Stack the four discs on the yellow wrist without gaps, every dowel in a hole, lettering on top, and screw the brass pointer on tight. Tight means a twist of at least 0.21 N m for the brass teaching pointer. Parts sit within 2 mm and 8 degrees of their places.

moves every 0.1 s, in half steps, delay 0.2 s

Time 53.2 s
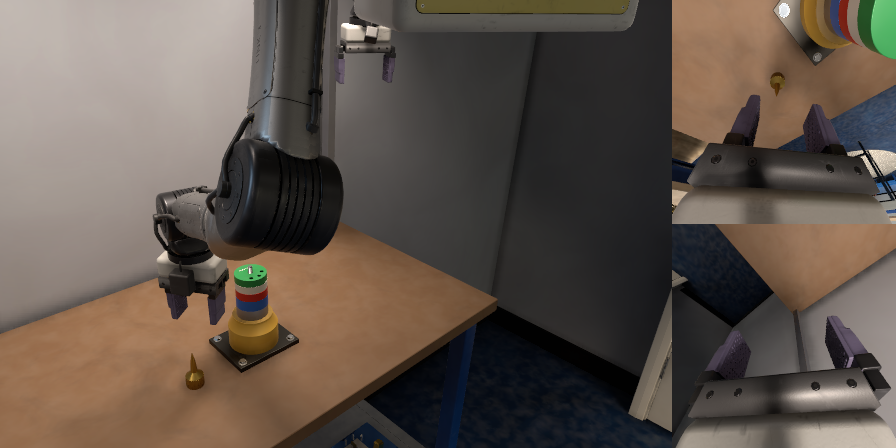C526 R514557541500600500403500477094e594494547 L443633430501600501599499483055e485552369

L498536498
L500520500
L500508500
L500504502
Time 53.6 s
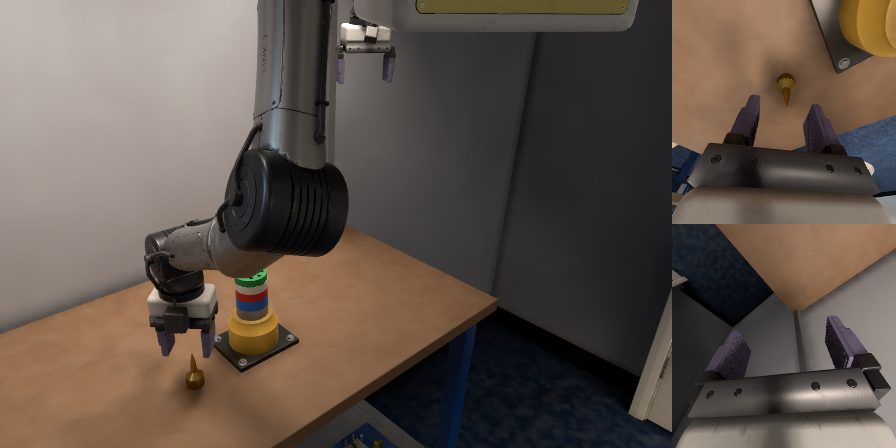C526 R514557542500600500403500477094e594494547 L441645426500600500600500496055e486556374

hold
hold
hold
L504506500
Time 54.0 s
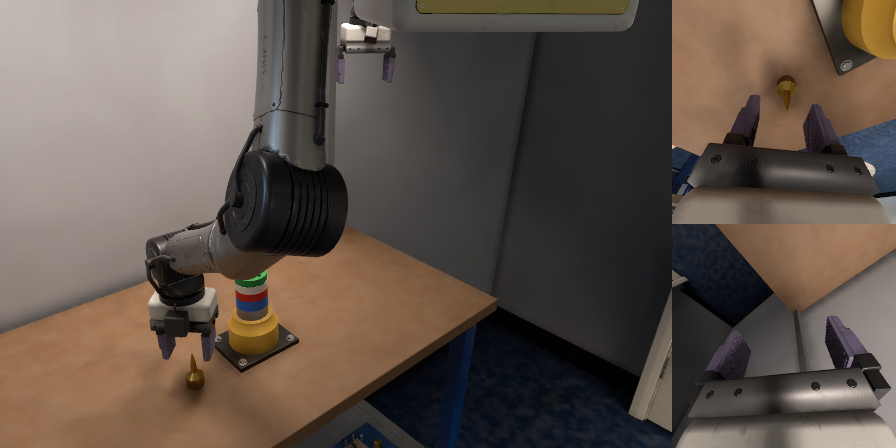C526 R514557542500600500403500477094e594494547 L440646427500600500600500496055e486556375

L506514502
L506532504500500498500
L502546502
L500554502
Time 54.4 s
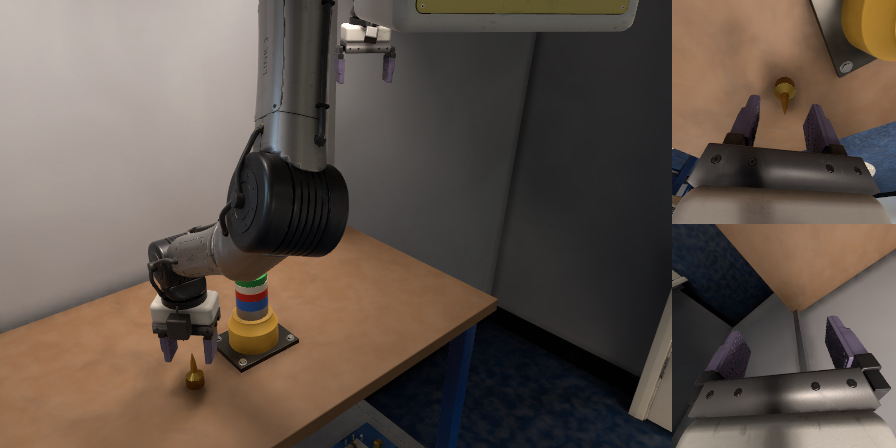C526 R514557542500600500403500477094e594494547 L441649427500600500600500495055e486557375

L500552500500500500463
L500536500
L498518500
L500508498
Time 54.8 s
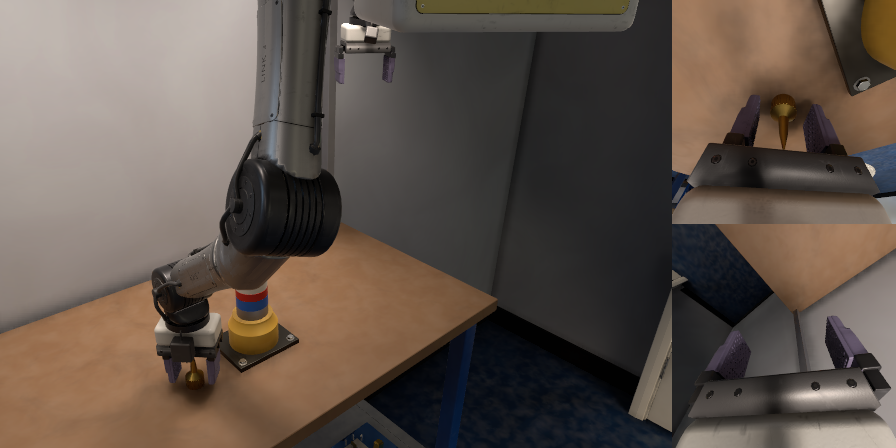C526 R514557542500600500403500477094e594494547 L441660427501600500600499496055e485560382

hold
hold
hold
hold
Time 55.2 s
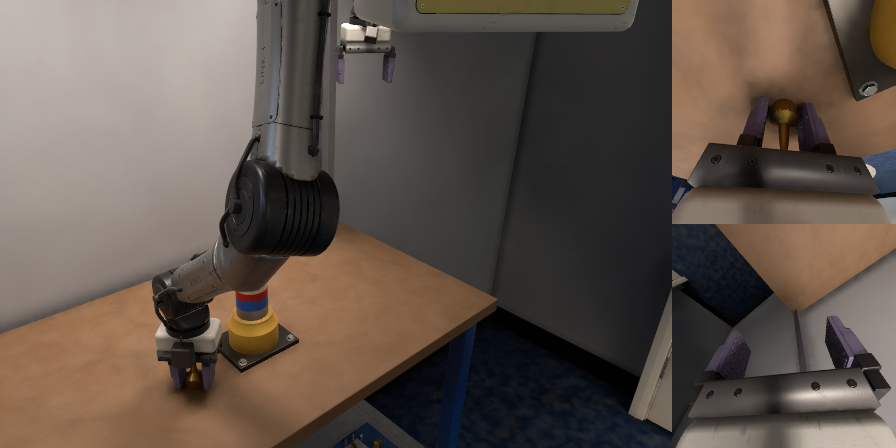C526 R514557542500600500403500477094e594494547 L441662427501600500600499495034e484561383

hold
L500496500
L500488500500500502500e498494490
L498468500
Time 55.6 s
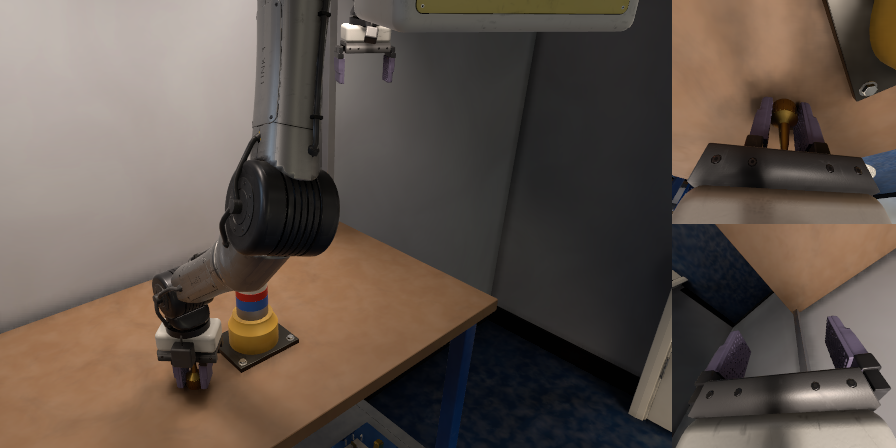C526 R514557542500600500403500477094e594494547 L441661427501600500600499495029e484561383

L498448500
L500430500
L502416502
L508408512500498500500e514476464
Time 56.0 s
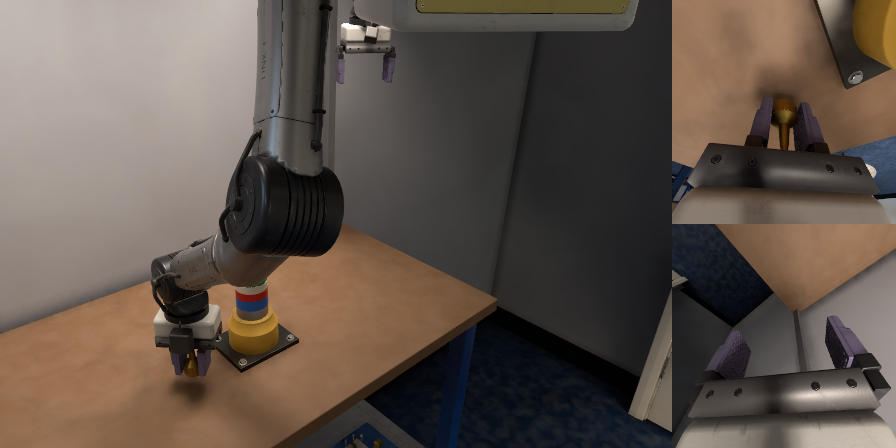C526 R514557542500600500403500477094e594494547 L441653427500600500600500495029e485559379

L518408524500496500500e516482472
L532408542500492498500e526492490
L544410558500490498500e536504508
L551418570500488500500e540514524
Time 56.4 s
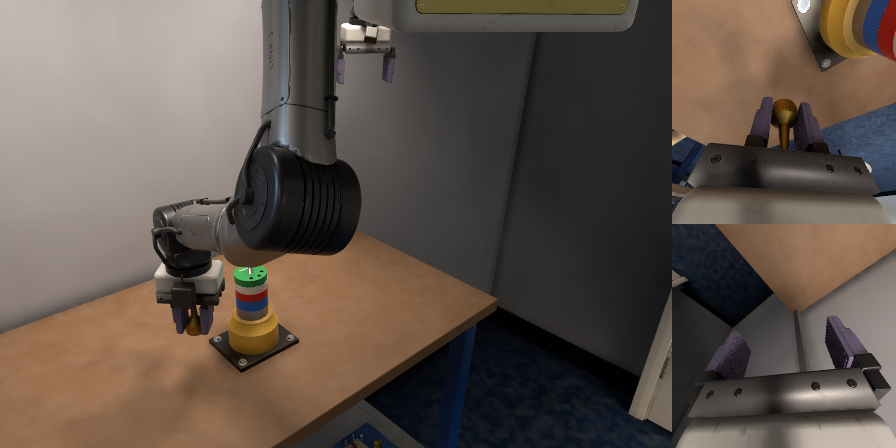C526 R514557541500600500403500477094e594494547 L444633431499600500600501498029e489554372

L555430574500488500500e544522538
L553452570500488500500e561526561
L547476564500488500500e563526567
L538494550500492500500
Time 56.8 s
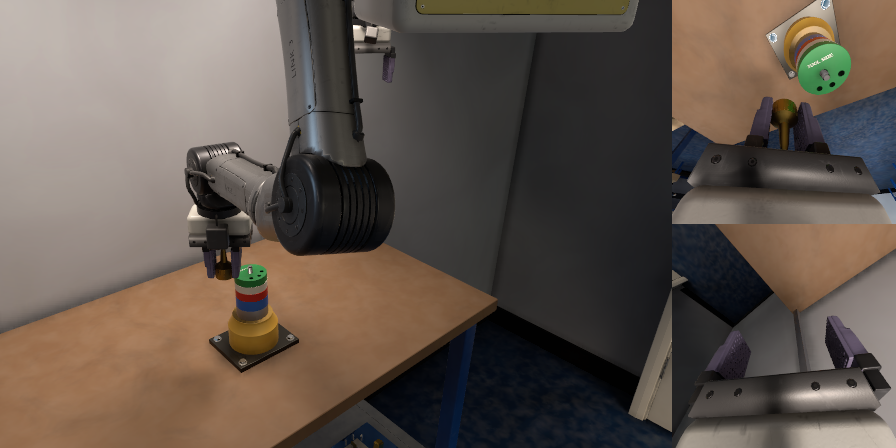C526 R514557542500600500403500477094e594494547 L455616445500600500600500506029e498556376

L524504532500494500500
L512510514
L504512506
L500508502
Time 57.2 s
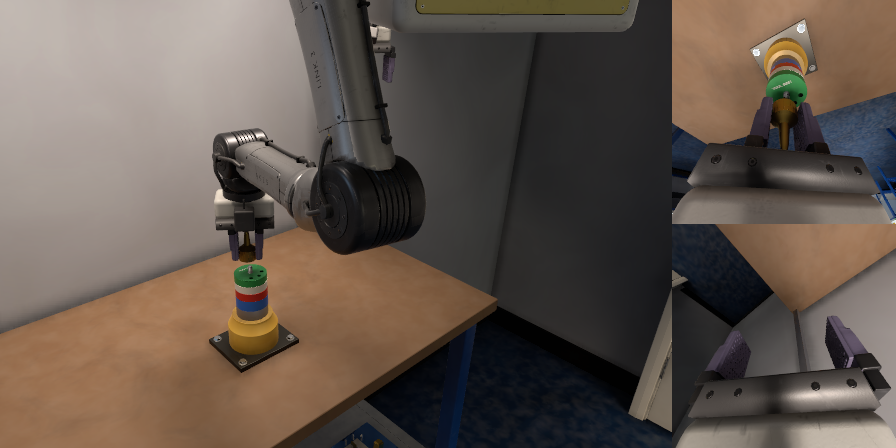C526 R514557542500600500403500477094e594494547 L462615455500600500599500513029e508560387

L500504500
L500502500
L500502500
hold
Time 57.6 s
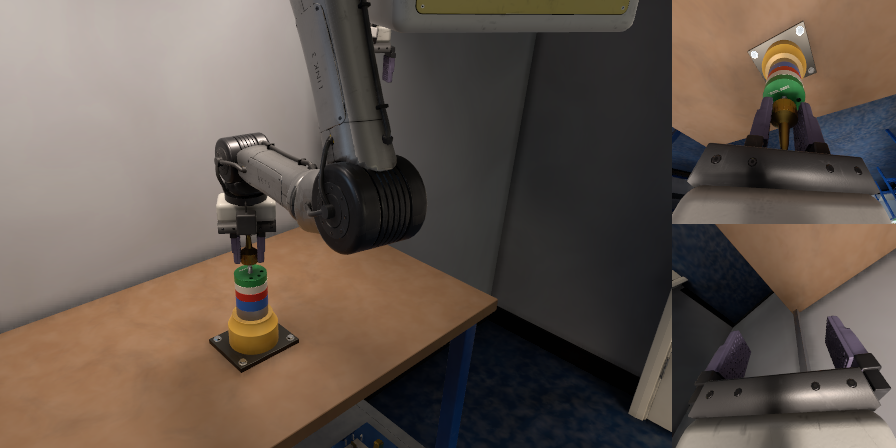C526 R514557542500600500403500477094e594494547 L463617455500600500599500513029e508561388

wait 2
L500500500
L500504498
L500506498
L500506498
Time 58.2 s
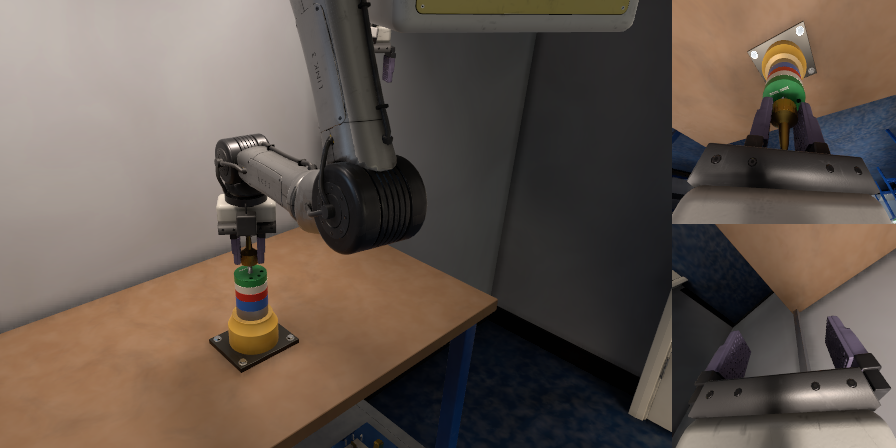C526 R514557542500600500403500477094e594494547 L463618455500600500599500513029e508561388

L500508500
L500508500
L500508500
L500508500
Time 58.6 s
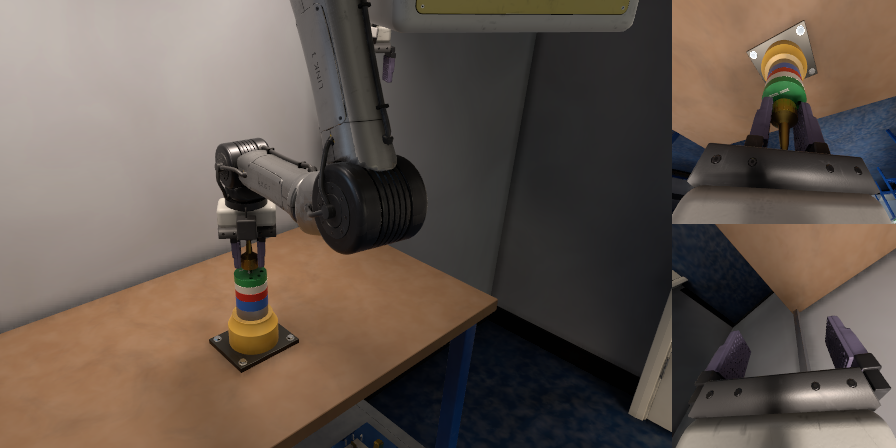C526 R514557542500600500403500477094e594494547 L463619455500600500599500513029e508561388

L500508500
L500506500
L500504500
hold
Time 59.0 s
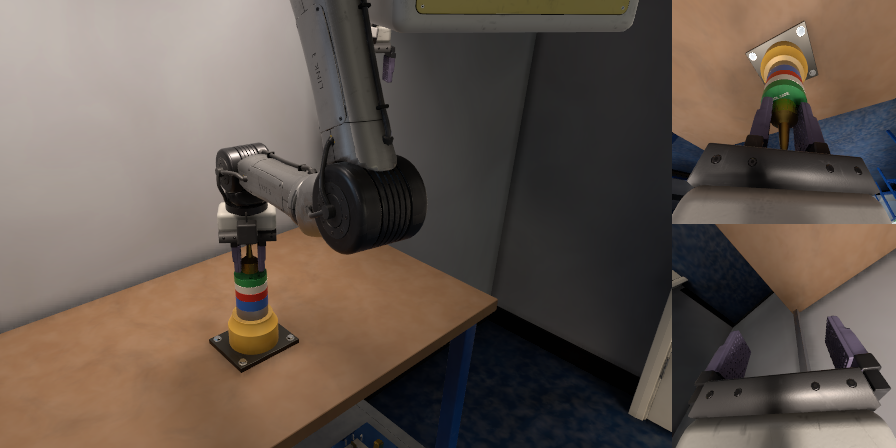C526 R514557542500600500403500477094e594494547 L463621455500600500599500513029e508561388

hold
L500502500498528500500e466498482
L500500500498562500500
L500500500500590500500
L500500500500608500500e386486453
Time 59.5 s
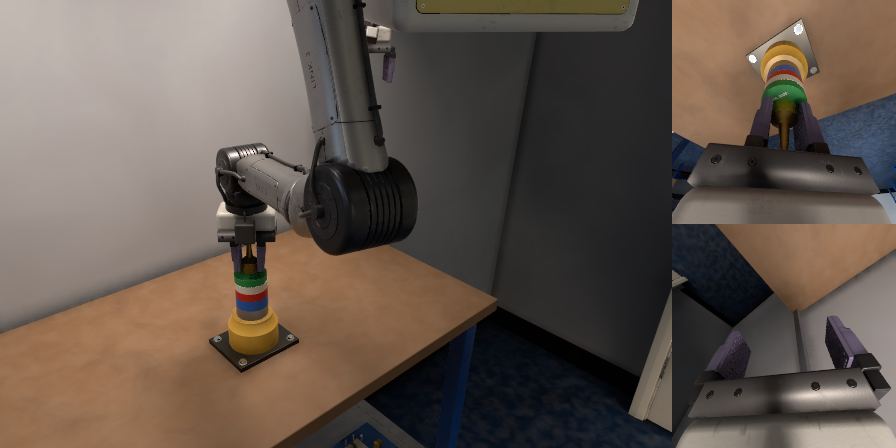C526 R514557542500600500403500477094e594494547 L463621455500600500600500498029e505561387

L500500500500616500500
L500500500500616500500e368476475
L500500502500618500500
L500500502500618500500
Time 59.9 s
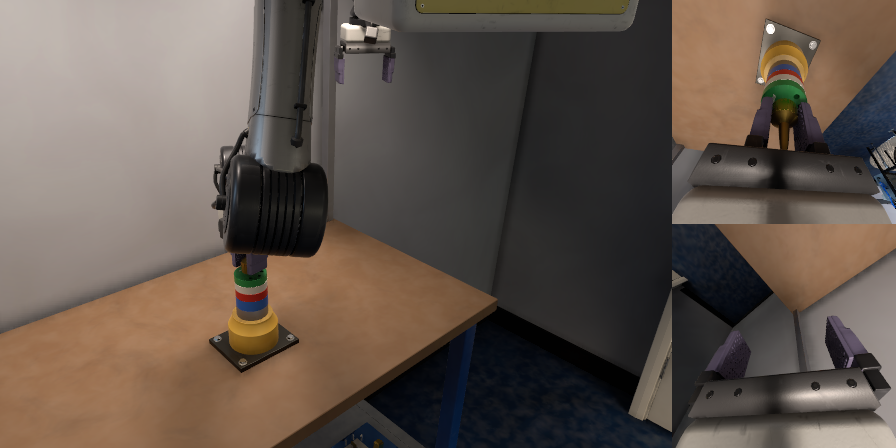C526 R514557541500600500403500477094e594494547 L463621455500600500568500426029e483558378

L500500502500616500500e374466513
L500500500500618500500
L500500500500616500500
L500500500500616500500
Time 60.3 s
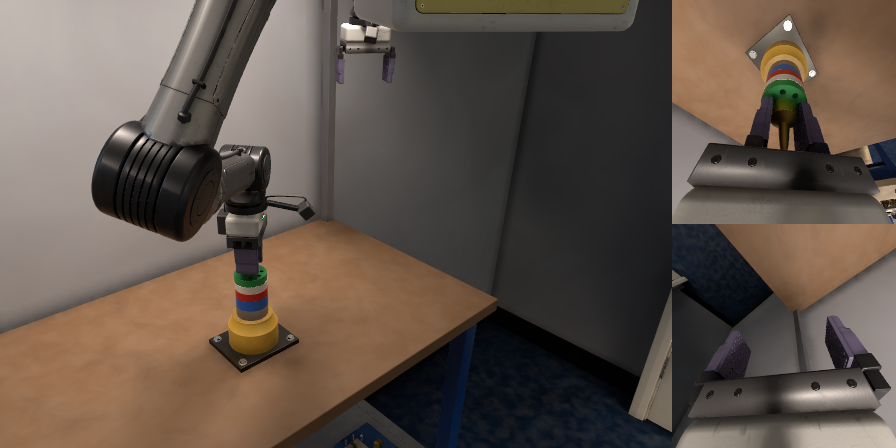C526 R514557542500600500403500477094e594494547 L463621455500600500485500401029e455551377

L500500500500618500500
L500500500498618500500
L500500500498618500500
L500500500500616500500
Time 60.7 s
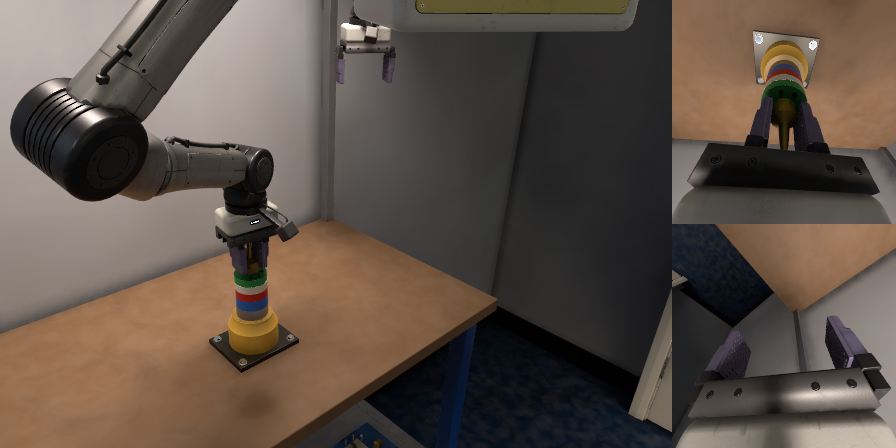C526 R514557542500600500403500477094e594494547 L463621455500600500414500449029e433543386

L500500500500616500500
L500500500500618500500
L500500500500618500500
L500500500500618500500
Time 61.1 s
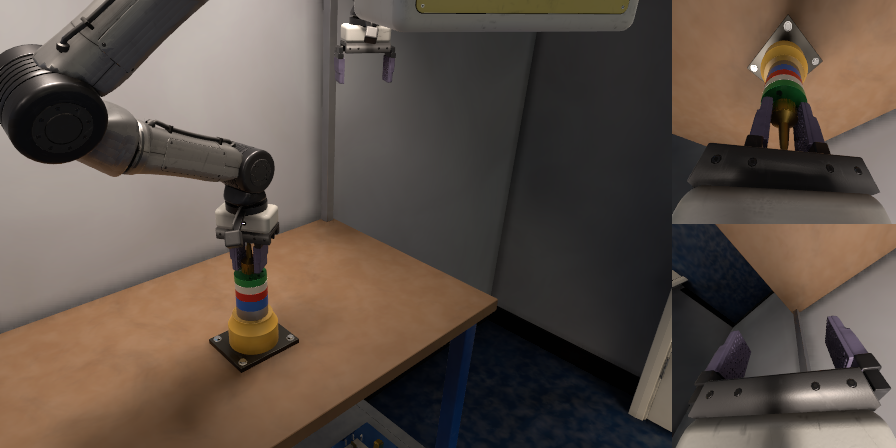C526 R514557542500600500403500477094e594494547 L463621455500600500406500535029e420537397

L500500500500616500500
L500500500500616500500
L500500500500618500500
L500500500500614500500
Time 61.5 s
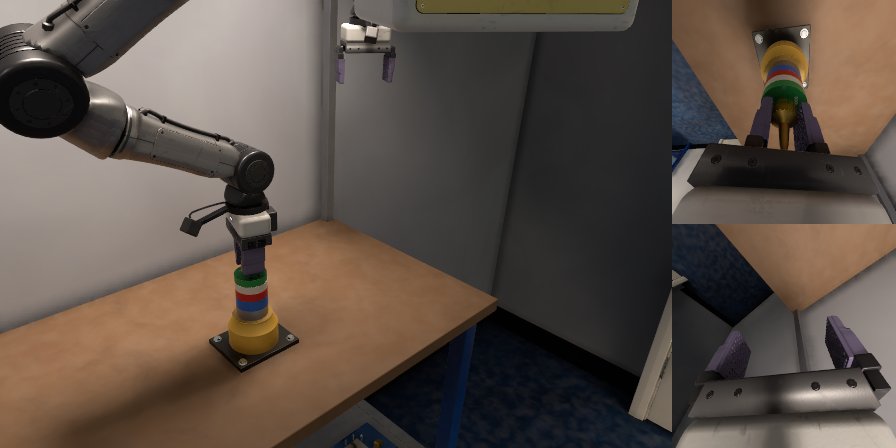C526 R514557542500600500403500477094e594494547 L463622455500600500468500595029e413533406

L500500500500598500500
L500500500500574500510
L500500500500538500509
L500500500500500500500
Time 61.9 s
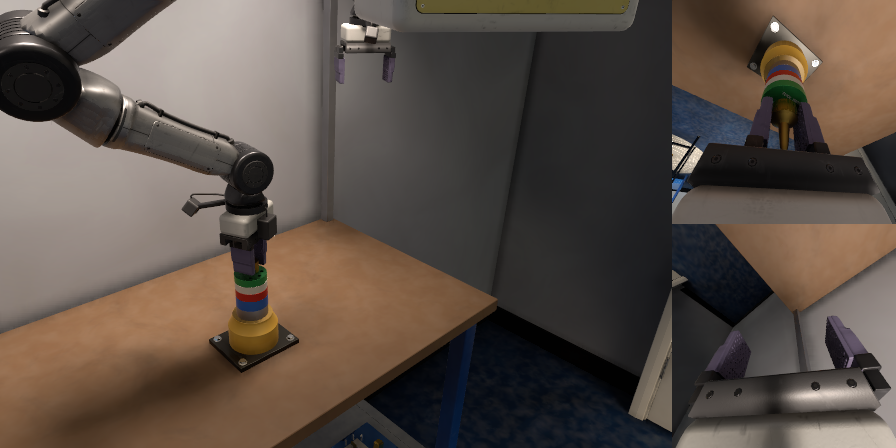C526 R514557542500600500403500477094e594494547 L463622455500600500544500590029e409530413

L502500502500450500500
L504500504500410500500
L502500502500394500500
L498500502500390500500
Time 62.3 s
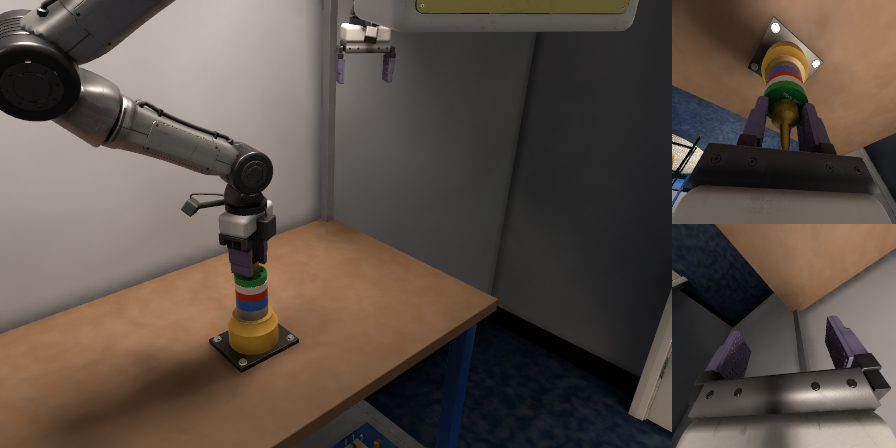C526 R514557542500600500403500477094e594494547 L463622455500600499529500596038e409530413

L500500500500390500500
L502502500500392500500
L500500500500392502500
L500500500500390502500
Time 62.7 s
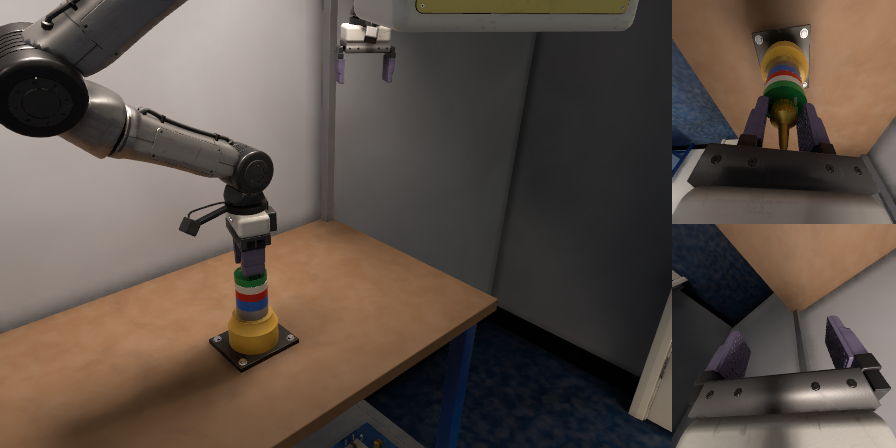C526 R514557542500600500403500477094e594494547 L463622455501600500450501587038e412533407

L500500500500390500500
L500500500500390500500
L500500502500390500500
L500500500500390502500
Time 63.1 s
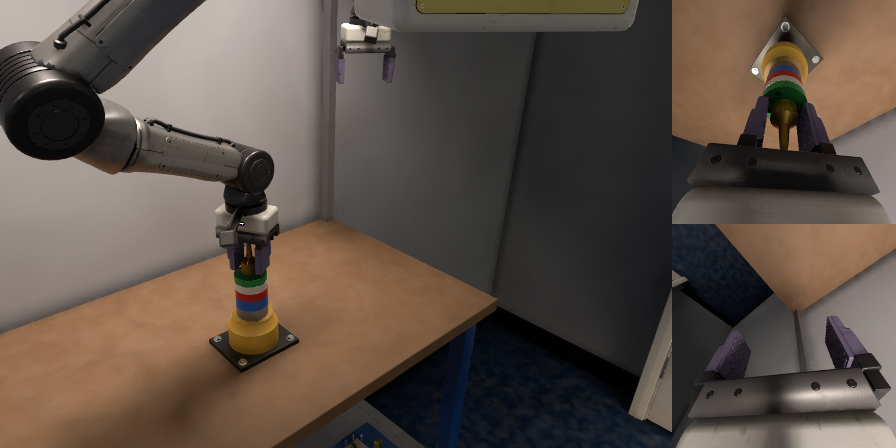C526 R514557542500600500403500477094e594494547 L463622455500600499402501521038e418536398

L500502500500392502500
L502500500500392500500
L500500500500392500500
L500500500500390502500
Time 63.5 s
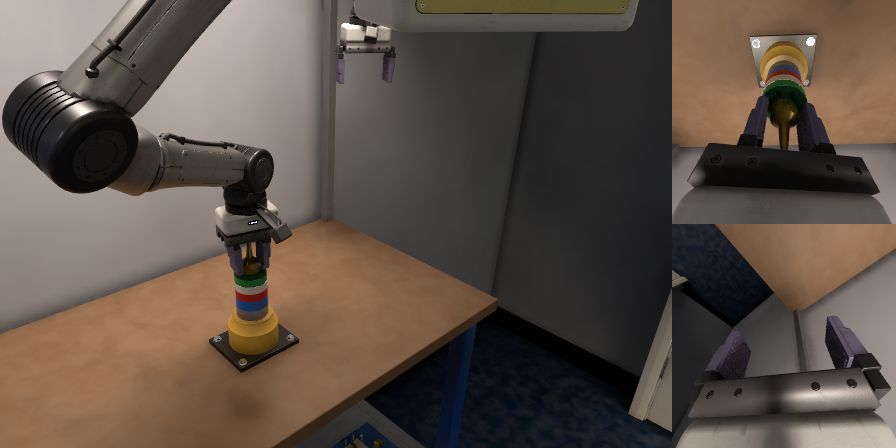C526 R514557542500600500403500477094e594494547 L463622455500600500413500451038e430542388

L500502500500392502500
L502500500500392500500
L500500500500392500500e608532479
L500500500500390502500
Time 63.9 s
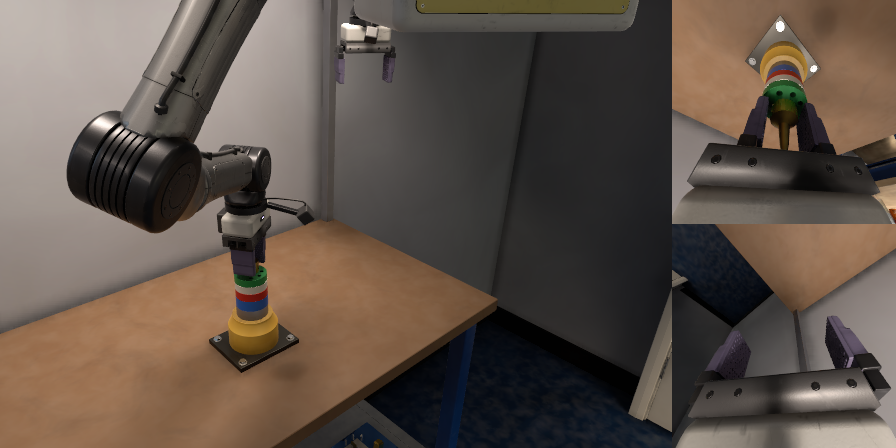C526 R514557542500600500403500477094e594494547 L463622455500600500487500401038e449549379

L500500502500390502500e618528501
L502500502500392502500
L500500502500392502500e620522523
L502502502500390500500
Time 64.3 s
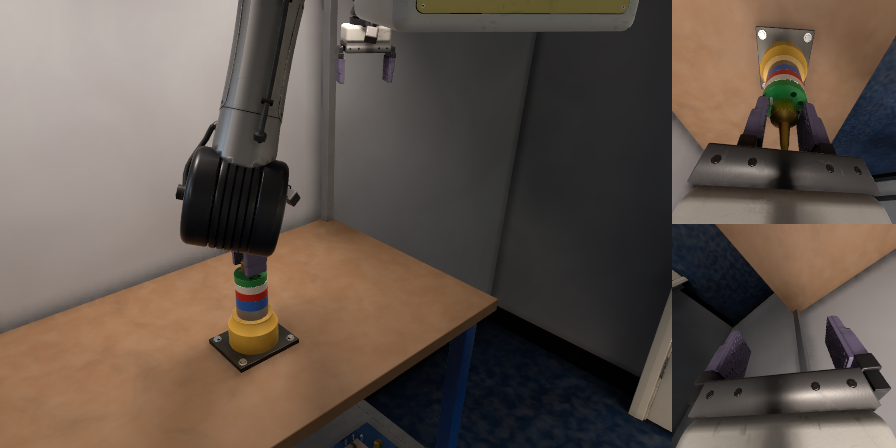C526 R514557542500600500403500477094e594494547 L462622455500600500565500424038e473556376

L500500502500392500500e614516545
L502500502500398502481
L500500502500434502500e564506537
L502500504500472502500
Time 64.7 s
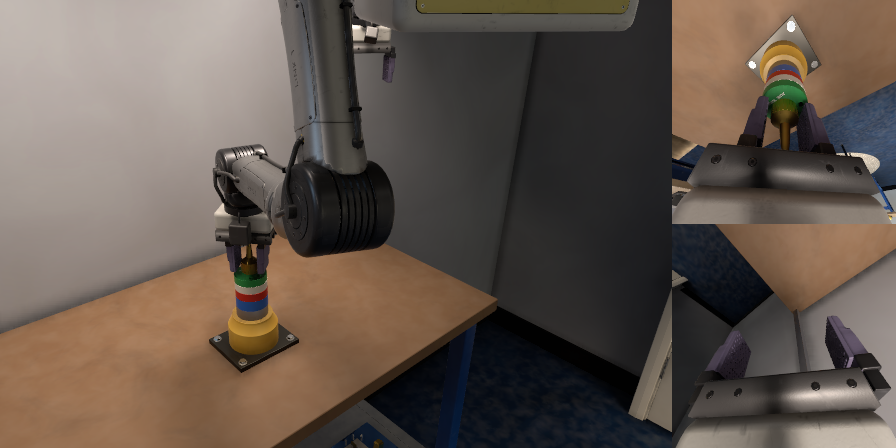C526 R514557542500600500403500477094e594494547 L462622455501600500600499496038e499560383

hold
hold
hold
L500500502500500500500
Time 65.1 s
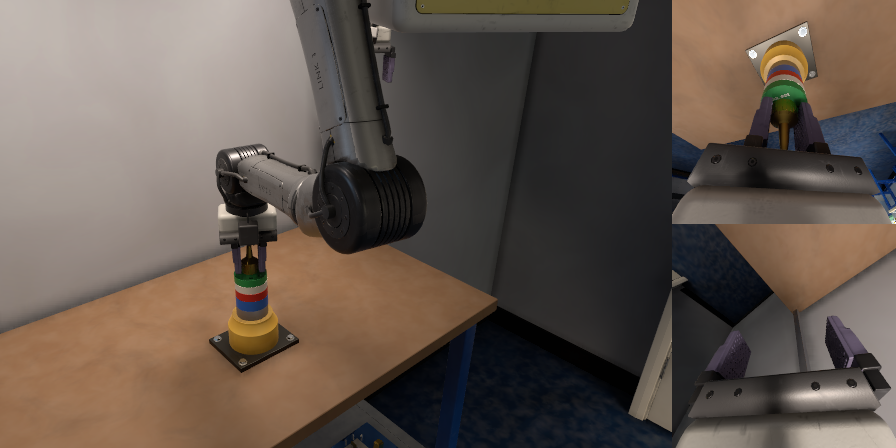C526 R514557542500600500403500477094e594494547 L463622455500600500598500518029e508561388

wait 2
L500500502500530500500
L500500502500562500500e438496463
L500500502500590500500
L500500502500608500500e384486453
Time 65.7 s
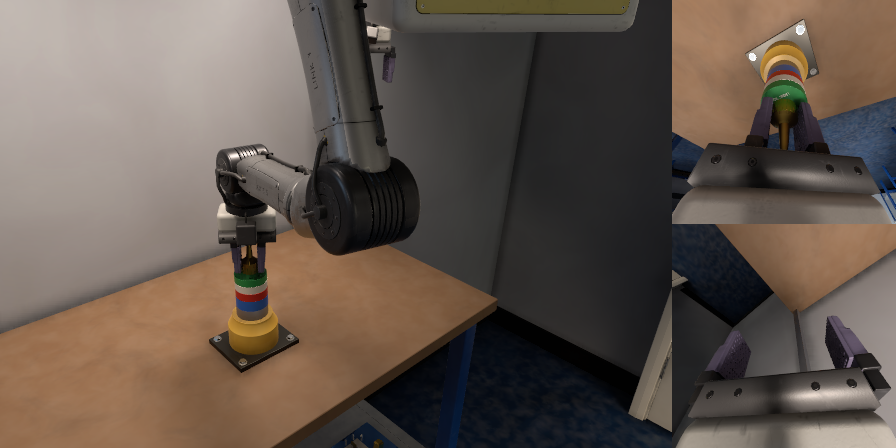C526 R514557541500600500403500477094e594494547 L463622455500600500600500510029e506561387

L500500502500616500500
L500500502500616498500
L500500502500616498500e368472487
L500500502500618500500
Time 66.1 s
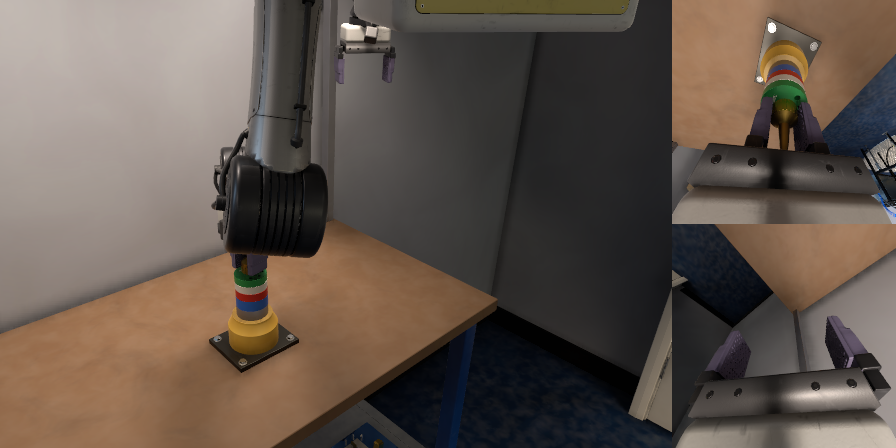C526 R514557541500600500403500477094e594494547 L463622455500600500578500438029e483558378

L502500502500616500500
L502500502500616500500e380466525
L502500500500616498500
L502500500500616498500
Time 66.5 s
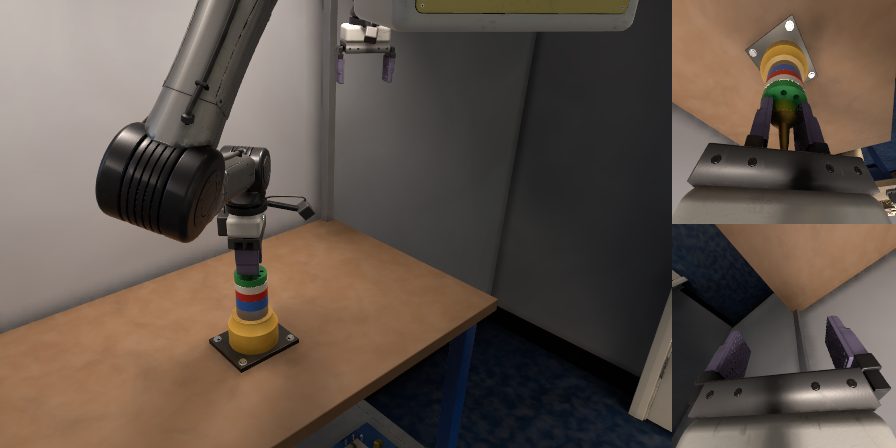C526 R514557541500600500403500477094e594494547 L462622455500600500501500400029e456552377

L502500500500616500500
L502500500500618500500
L502500500500618500500
L500500500500612500500
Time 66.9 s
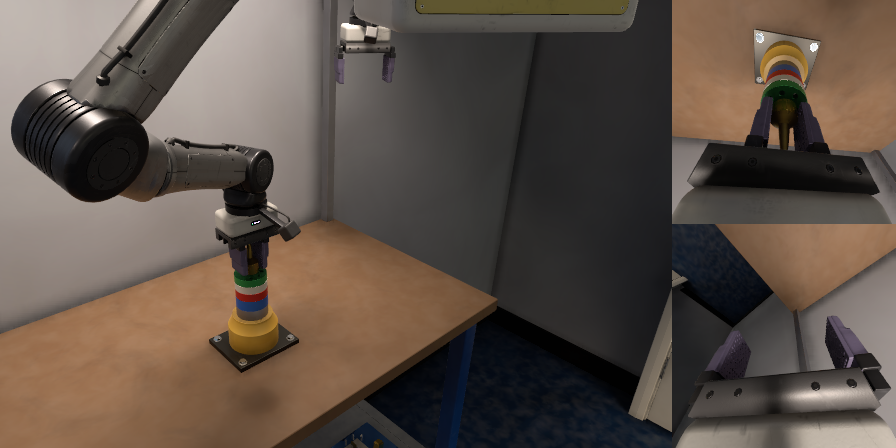C526 R514557542500600500403500477094e594494547 L463622455500600500417500445029e433544386

L500500498500584500500
L500500498500554500500
L500500498500540500500
L500500498500538500500
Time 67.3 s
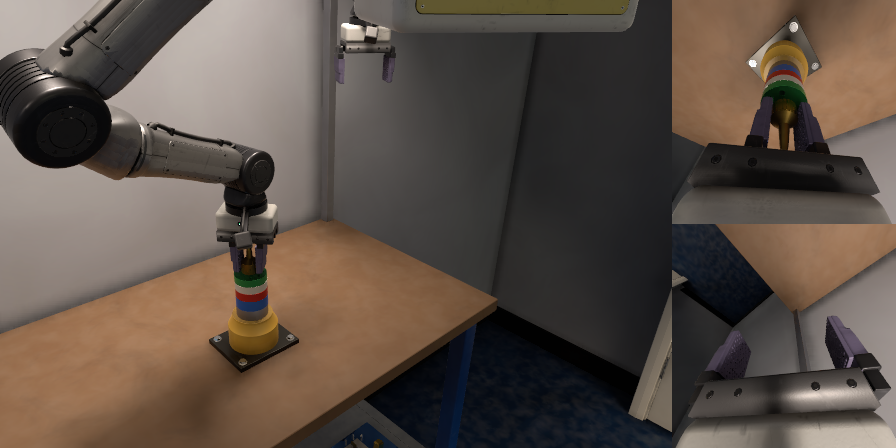C526 R514557542500600500403500477094e594494547 L463622455500600500401500514029e421538396

L500500498500538500500
L500500498500544500500
L500500500500570500500
L500500500500594500500
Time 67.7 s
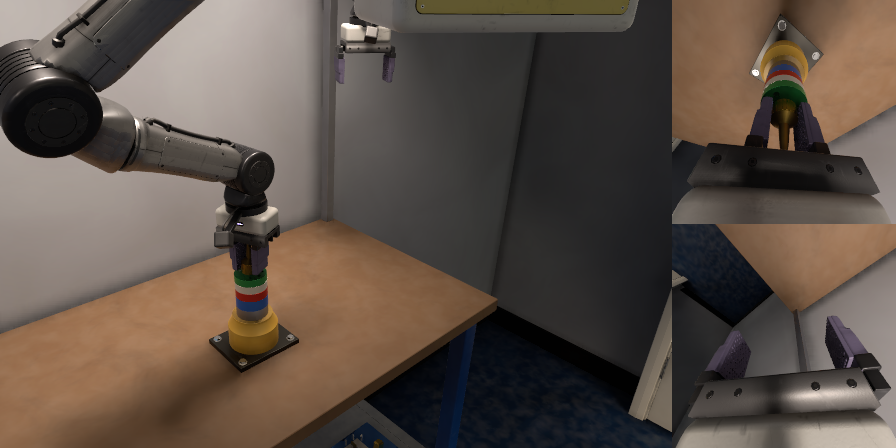C526 R514557542500600500403500477094e594494547 L463622455500600500410500543029e418536399

L498500500500580500500
L498500500500554500500
L498500500500542502500
L498500500500540502500
